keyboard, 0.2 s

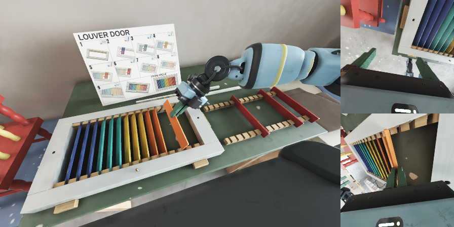R 15 340 275, -60 77 -23, 74 64 21, 5. L -396 230 30, 0 100 0, 96 0 28, 110. Base. Camera 1259, 0 77 63, 100 0 0

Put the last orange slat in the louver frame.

R> a1 f1 w1 x5
